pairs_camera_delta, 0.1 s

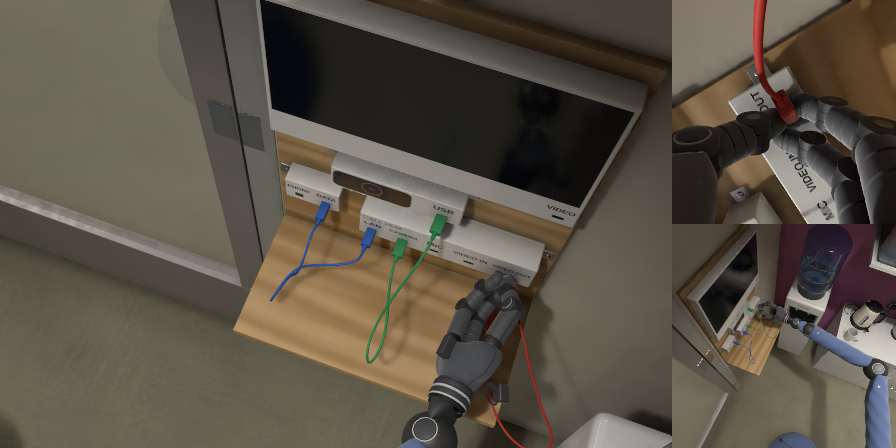R 253 97 1314, 47 -77 44, -51 17 84, 0, tips 0 -9 175, 15 15 178, -15 1 174. Base. Camera 1398, 1 -43 -90

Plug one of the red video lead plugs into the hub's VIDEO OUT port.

position x=-3 y=+9 z=-5 rotation rx=+0.0 ry=+1.4 rz=+3.2 thumb thumb_x=+0 thumb_y=+18 thumb_z=-9 index index_x=+0 index_y=-21 index_z=-9 middle middle_x=+0 middle_y=-7 middle_z=-3
